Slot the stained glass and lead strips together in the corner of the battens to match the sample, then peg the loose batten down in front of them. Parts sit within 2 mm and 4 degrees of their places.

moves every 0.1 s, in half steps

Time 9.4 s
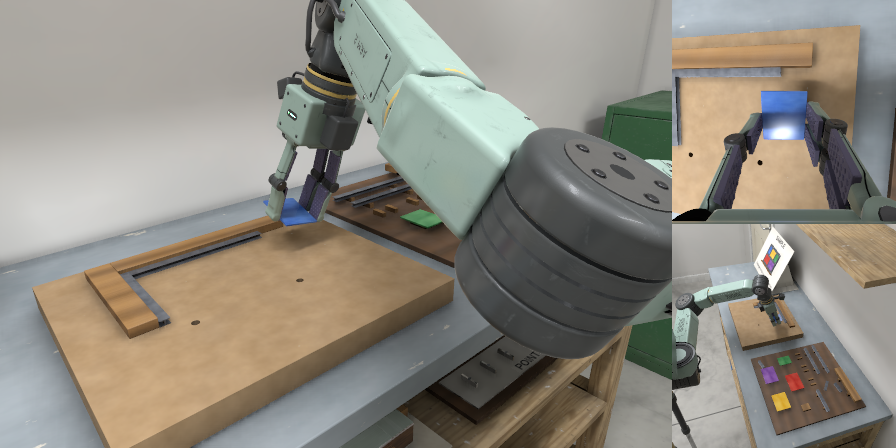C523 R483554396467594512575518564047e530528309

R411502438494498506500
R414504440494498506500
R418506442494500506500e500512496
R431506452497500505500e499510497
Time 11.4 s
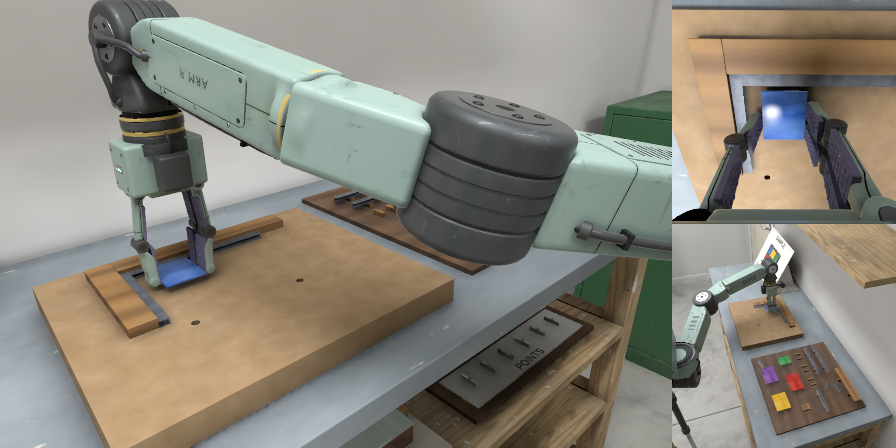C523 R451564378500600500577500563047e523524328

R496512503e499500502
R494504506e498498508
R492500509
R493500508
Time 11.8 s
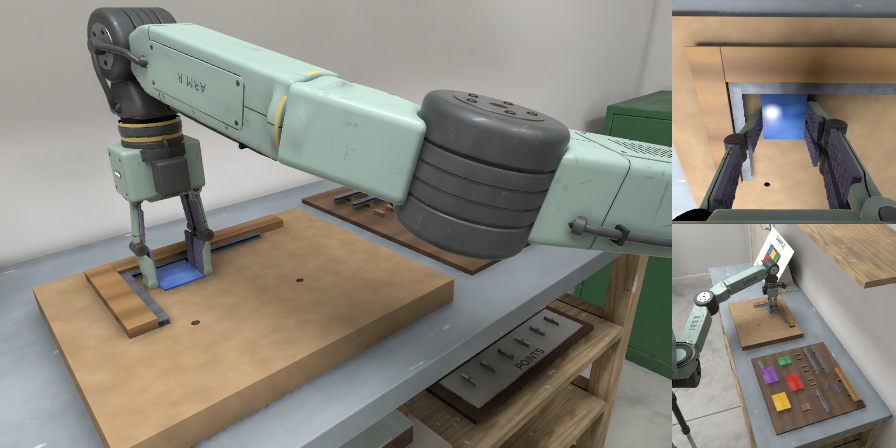C523 R450565380500600500577500563047e523524329

R497500505
R499500502
hold
hold
R500500500500500500510
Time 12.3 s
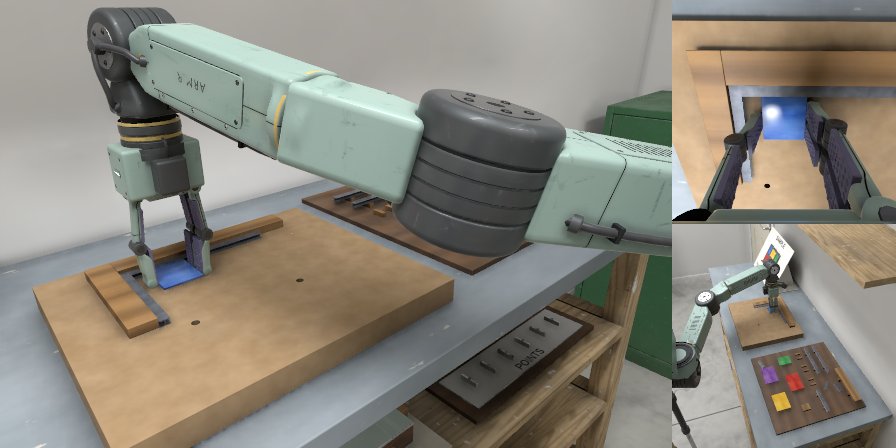C523 R450565380500600500577501563047e523524330

R500500500500500500507
hold
hold
R502488501500502500500
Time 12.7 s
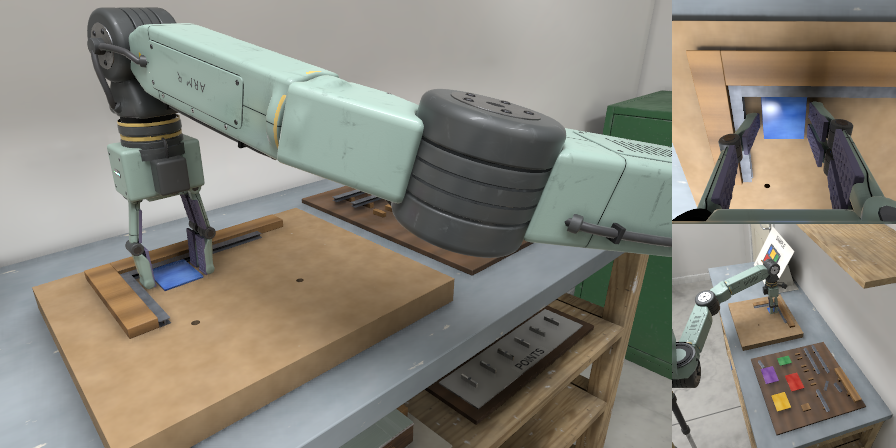C523 R450565380500600500578501563054e523524330

R504470500500504500500
R520458505503512504500
R545460509501522510500
R564468513500526516500
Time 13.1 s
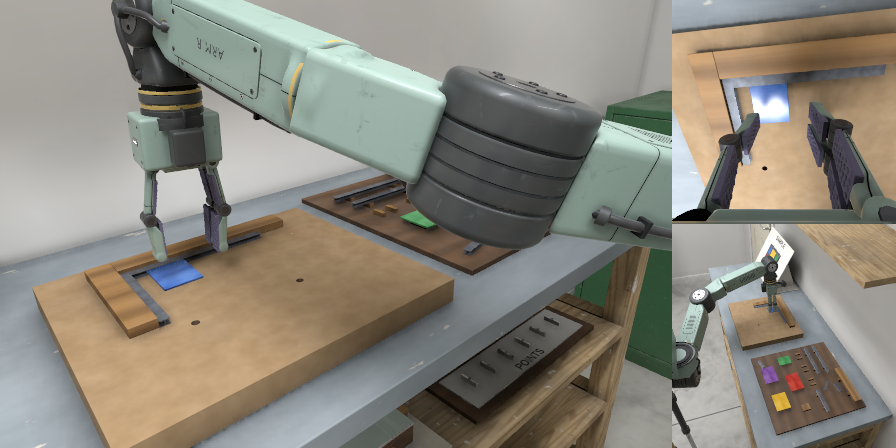C523 R455558381496600500583503556054e525520326

R572480515503528520500
R574492516503528523500
R574498516502528524500
R576502515502528524500
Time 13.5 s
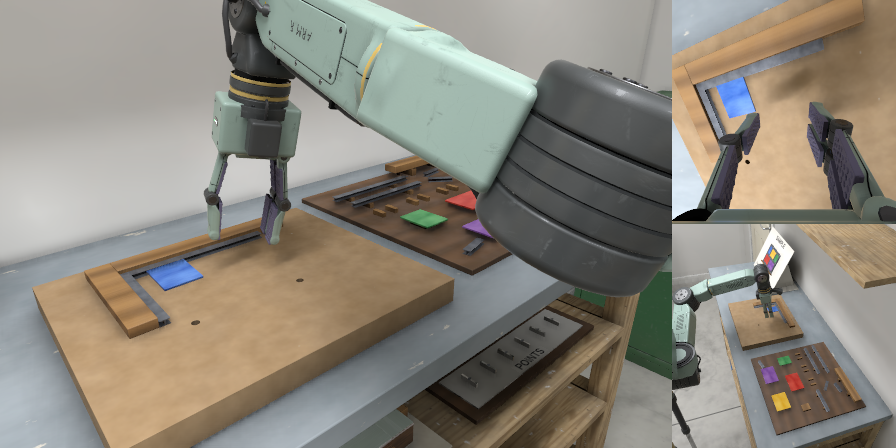C523 R473555385476597505591521535054e532519310

R580502517502528522500
R584502518498530515500
R588502520495534509500
R593502523494536503500
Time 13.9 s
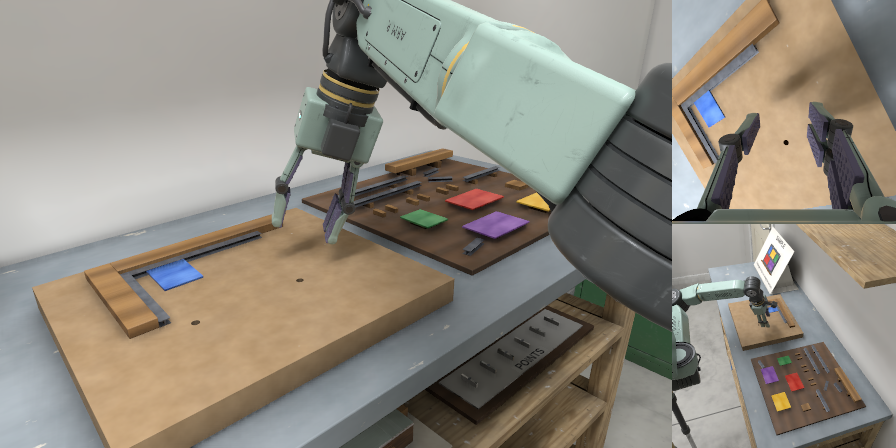C523 R492555389466594510594533511054e539519300

R596500522493536501500
R596500522492536498500
R597500523490538497500
R597502523492538498500
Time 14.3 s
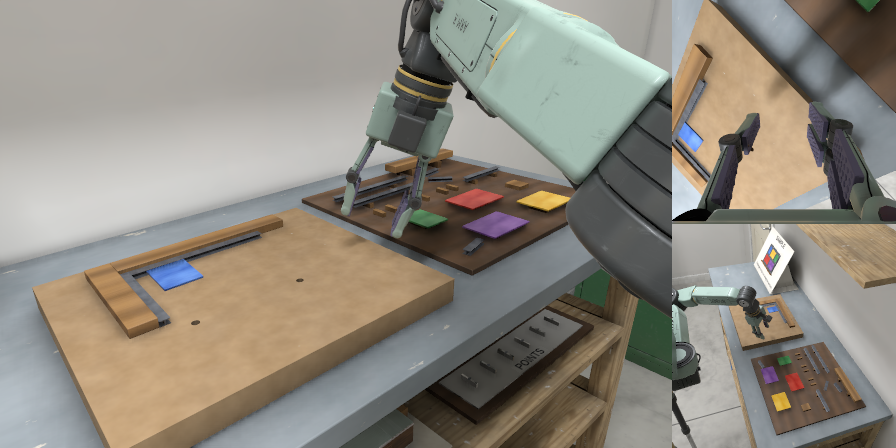C523 R513555394469594513593533483054e540518298

R597502523492538498500
R596502522493536496500
R596504524495536497500
R593506523495536497500
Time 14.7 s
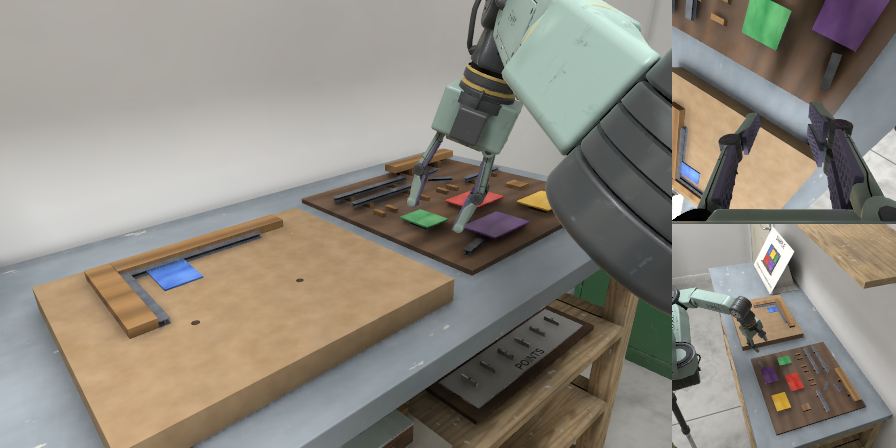C523 R535556399473595516585531457054e539517301

R586506519495534497500
R571506517497528498500
R552504513498522499500
R532502509498514499500
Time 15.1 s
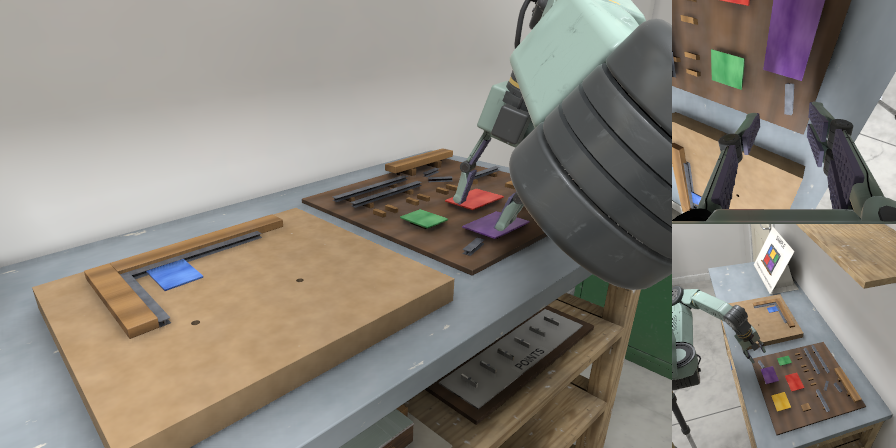C523 R548557402476595519575530441054e536516306

hold
hold
hold
R495514504494500490466
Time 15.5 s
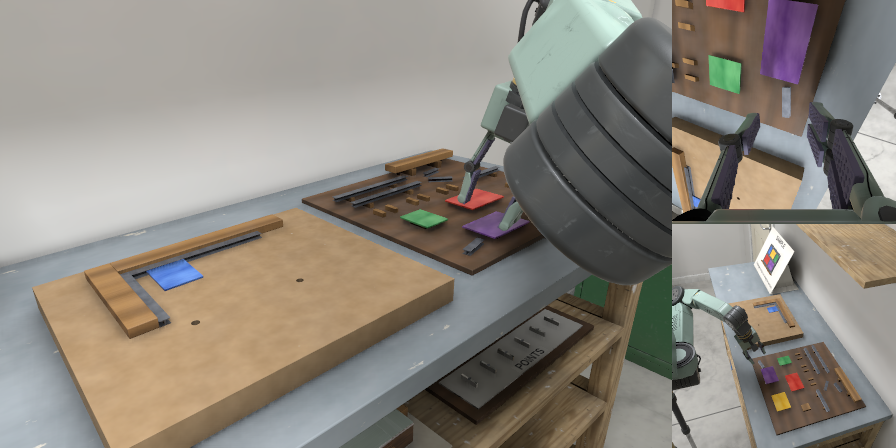C523 R549557402478596518574528439054e535516306

R491530508487500481500
R486538513482500479500
R485540510481500478500
R489534508483500481500
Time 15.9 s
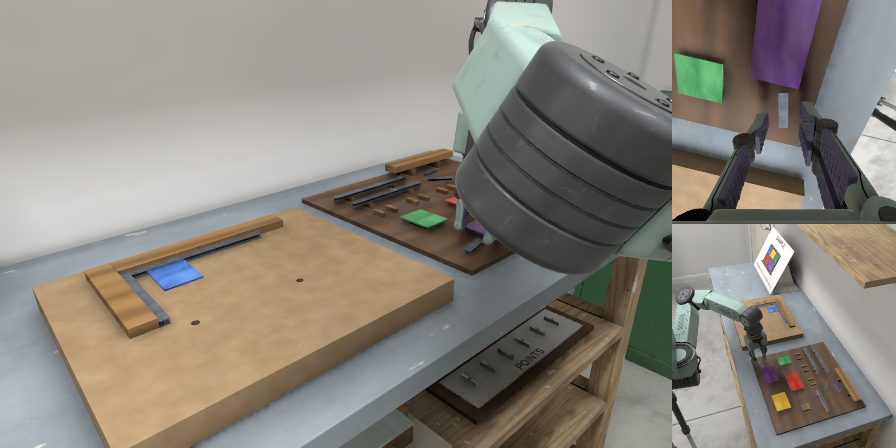C523 R546564404493600506577510437035e531518313

R493528505487500486500
R496524503493498492500
R500522500
R500512500500500500500
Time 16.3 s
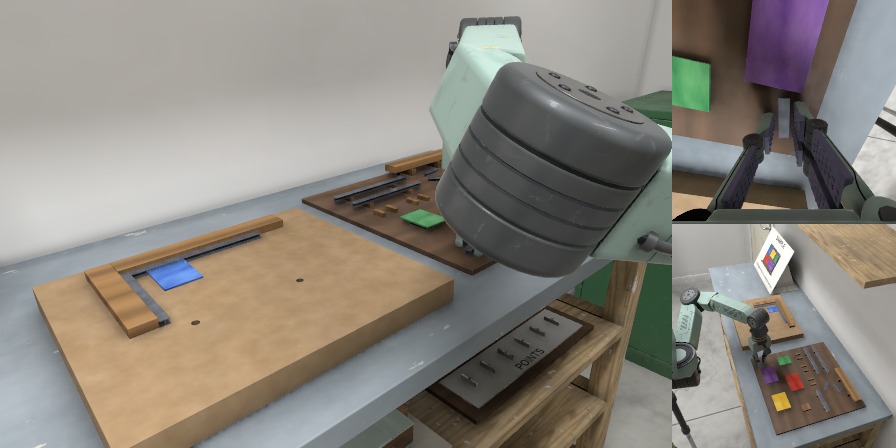C523 R546571405500600500578500437020e528520317

hold
R500500500
hold
R500500500500500500480
hold
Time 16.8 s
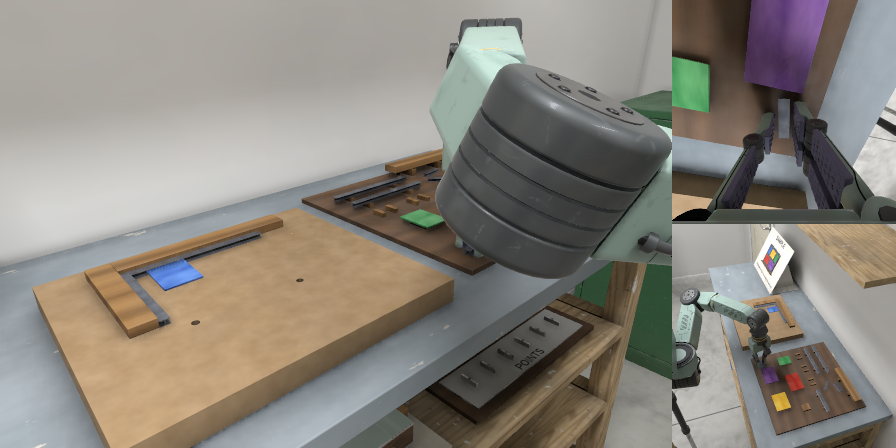C523 R545571405500600500578500437018e528520317

hold
hold
hold
hold
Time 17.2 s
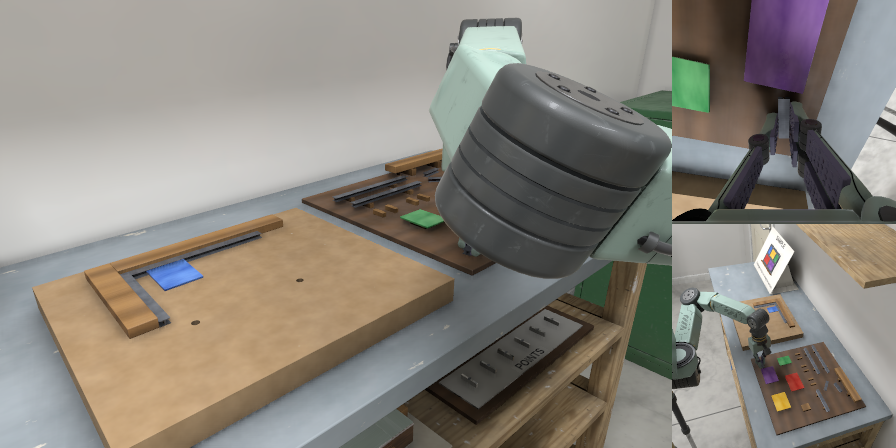C523 R545571405500600500578500437011e528520317

hold
hold
R500496500
R500480500500498500500
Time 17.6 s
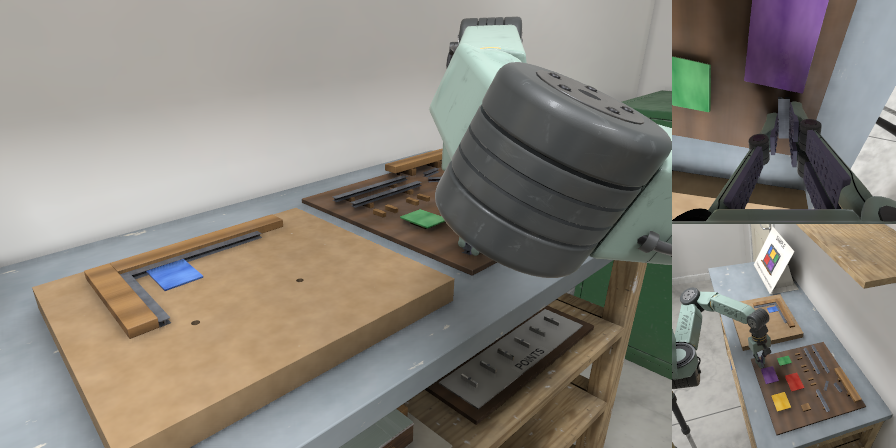C523 R546570405500600500578500437011e528520317

R496462500502494501500
R486448497503484504500
R474442492505474507500
R459448488508468509500
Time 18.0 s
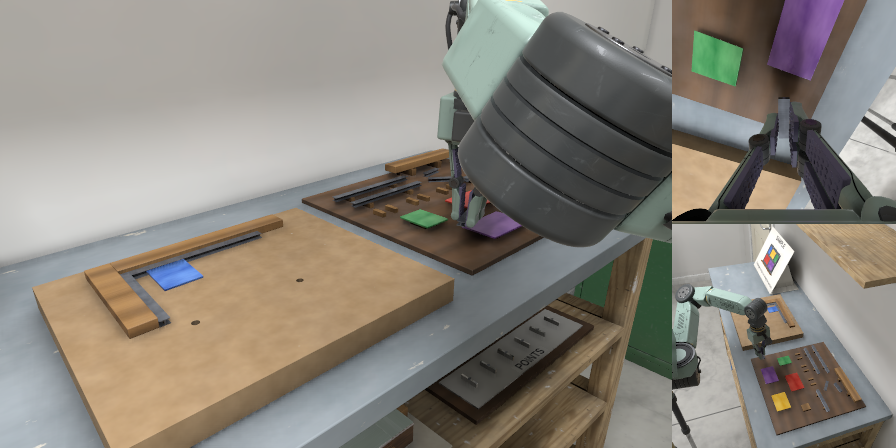C523 R541558404496600503586505450011e531514315

R446464486511468513500
R439476486513470517500
R439488486513472517500
R437496485513472517500
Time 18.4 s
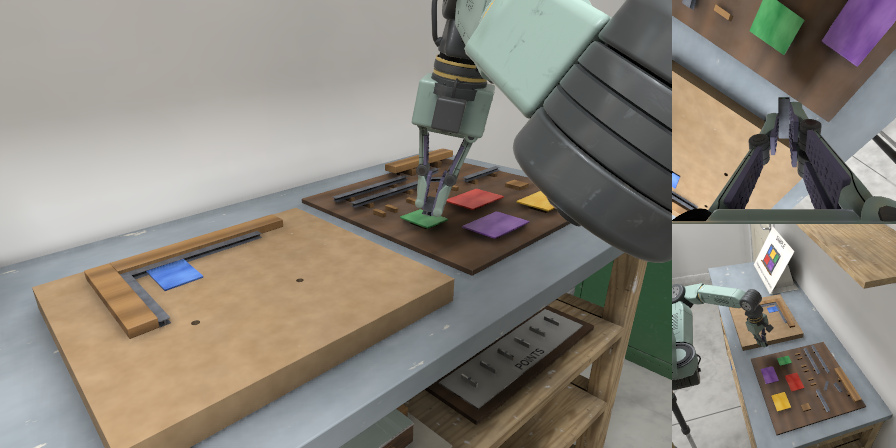C523 R528554401483598511594519472011e536513307

R432500482513470517500
R429500483512468516500
R425500483512466511500
R420500483510466506500
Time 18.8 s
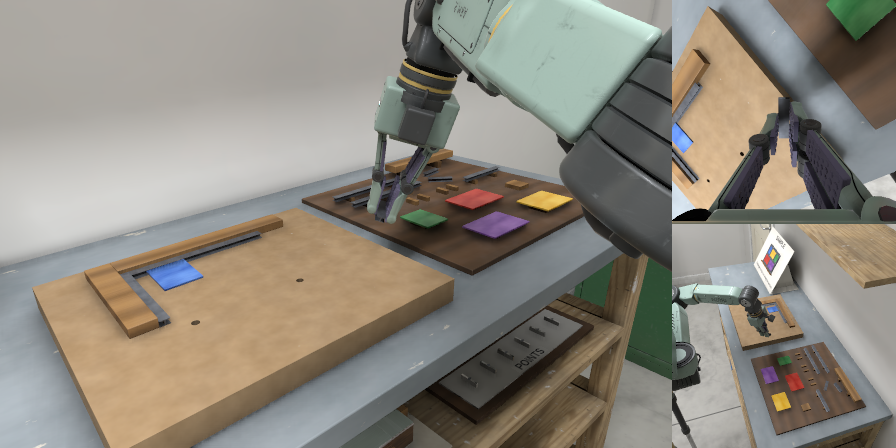C523 R512554397471595514596529498011e540514301

R419500482508466502500
R419500482509464500500
R416500482509464500500
R418502483508466502500
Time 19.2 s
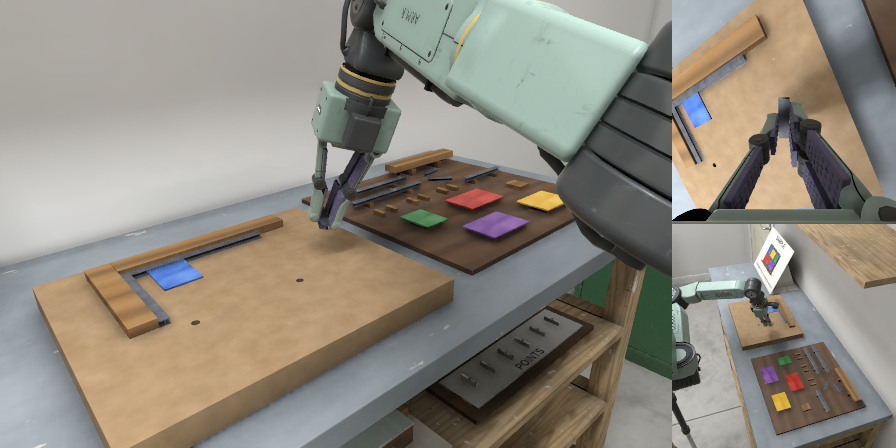C523 R493554393468594511592528526011e540515301

R419504482509466500500
R417504481511464501500
R419504482511466501500
R424504485508468502500
